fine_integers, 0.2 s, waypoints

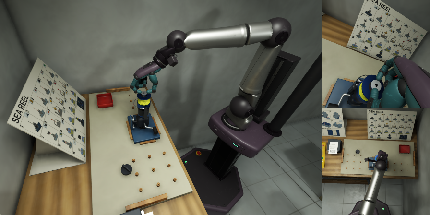R 493 -230 1081, 6 10 -99, 85 -53 0, 9, tips 18 29 106, 18 63 108, 6 44 66, -10 41 58, -22 41 53. Base. Camera 809 232 1484, -52 -57 -64, -79 61 9
49334,-22999,108094,-26944,-14928,-1594,932,1775,2942,10626,1763,6339,10801,614,4411,6560,-976,4139,5838,-2161,4057,5316,0,0,0

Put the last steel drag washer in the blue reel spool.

49334,-22999,107494,-26972,-14827,-1649,485,1752,3181,10475,1824,5923,10634,613,4432,6623,-981,4152,5816,-2116,3997,5371,-14,34,1
